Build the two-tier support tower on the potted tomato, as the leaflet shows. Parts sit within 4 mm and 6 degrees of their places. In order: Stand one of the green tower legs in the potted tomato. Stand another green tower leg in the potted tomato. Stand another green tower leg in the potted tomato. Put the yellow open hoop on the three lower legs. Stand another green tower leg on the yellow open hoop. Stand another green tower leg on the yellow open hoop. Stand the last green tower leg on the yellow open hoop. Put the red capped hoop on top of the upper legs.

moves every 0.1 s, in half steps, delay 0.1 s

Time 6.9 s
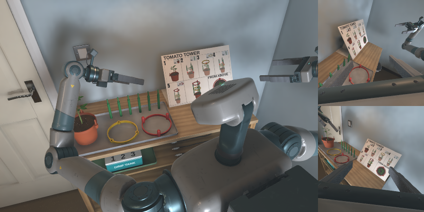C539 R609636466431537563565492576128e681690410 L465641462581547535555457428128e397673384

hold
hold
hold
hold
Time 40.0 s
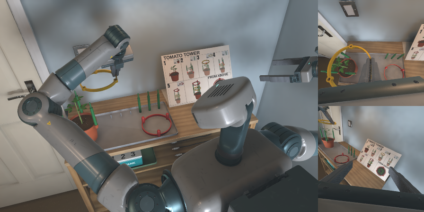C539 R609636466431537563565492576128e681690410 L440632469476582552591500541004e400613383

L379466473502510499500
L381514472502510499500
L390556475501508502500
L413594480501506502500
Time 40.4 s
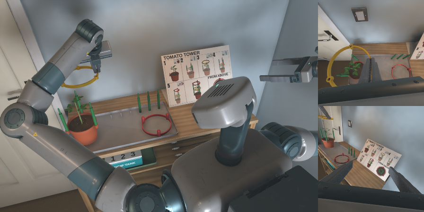C539 R609635466431537563565492576128e681690410 L422628466480582554593499536004e393613371

L438614486501506502500
L463614489
L481602492
L492568493
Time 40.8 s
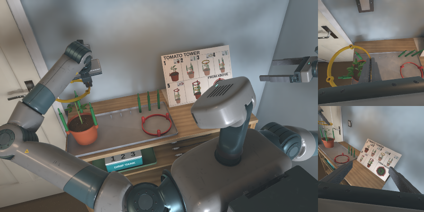C539 R609636466431537563565492576128e681690410 L412645464481582555594500533004e385625363

hold
hold
hold
hold
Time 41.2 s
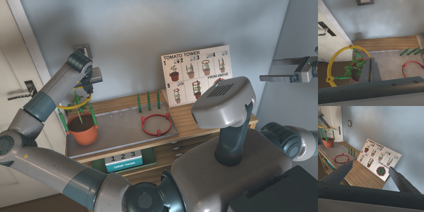C539 R609636466431537563565492576128e681690410 L411652464481582555594500533004e383630361

L498506497498502501500
L498514497498504501500
L498520497
L500520497
L500522497500502500500
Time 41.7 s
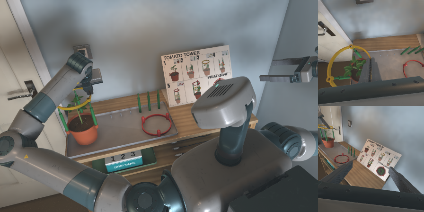C539 R609636466431537563565492576128e681690410 L411654464482582554595500531004e382632360

L500522497
L499530496
L499536496
L499536496
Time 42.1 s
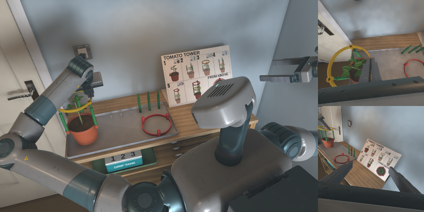C539 R609636466431537563565492576128e681690410 L411658464482582554595500531004e382633360

L500530497
L500520497
hold
hold
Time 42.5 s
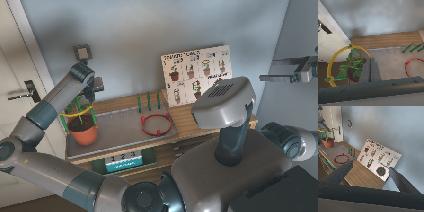C539 R609636466431537563565492576128e681690410 L411663464482582555595500531004e381637359

hold
hold
L499502498500500500514
L499502498500500500512
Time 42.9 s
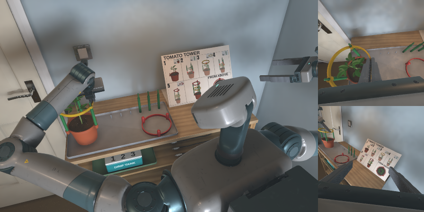C539 R609636466431537563565492576128e681690410 L411664464482582554595501531019e381637359

hold
hold
L500482497
L500454497e505470503
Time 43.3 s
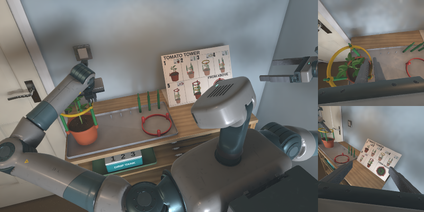C539 R609636466431537563565492576128e681690410 L411664464482582554595501531016e381637359

L500428497
L500414497
L514426504
L535456518500502500500
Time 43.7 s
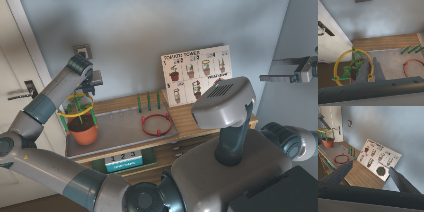C539 R609636466431537563565492576128e681690410 L411652464482582554595501531016e383630360

L561496536500504500507
L585528552503506500500
L597550561503506500511
L603562562503506500500
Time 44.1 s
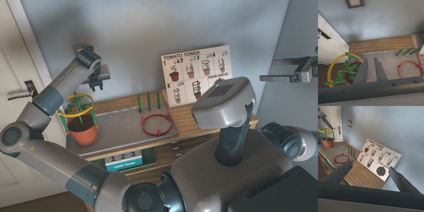C539 R609636466431537563565492576128e681690410 L421653470483582555596501529029e386628367

L604570560503506500506
L603574559503506500500
L601576560503506500500e545534576
L598578560502506499500e551536577
